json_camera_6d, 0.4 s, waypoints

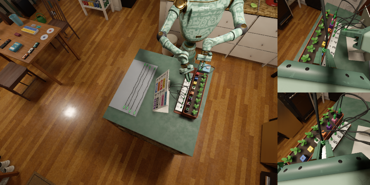R 439 -111 1134, 35 87 34, -91 40 -9, 12. L 550 -209 1146, -10 92 37, -97 -18 18, 13. Base. Camera 2093, -9 -42 -90
{"right": {"position": [0.439, -0.111, 1.134], "rotation": [0.216, 0.278, -0.936, -0.911, 0.402, -0.091], "gripper": 0.012}, "left": {"position": [0.550, -0.209, 1.146], "rotation": [-0.232, 0.338, -0.912, -0.968, -0.177, 0.181], "gripper": 0.013}, "base": [0.000, 0.000, 0.000]}

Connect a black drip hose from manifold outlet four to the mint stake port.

{"right": {"position": [0.451, -0.063, 1.198], "rotation": [0.209, 0.280, -0.937, -0.915, 0.395, -0.086], "gripper": 0.000}, "left": {"position": [0.549, -0.175, 1.188], "rotation": [-0.227, 0.340, -0.913, -0.969, -0.171, 0.177], "gripper": 0.000}, "base": [0.000, 0.000, 0.000]}
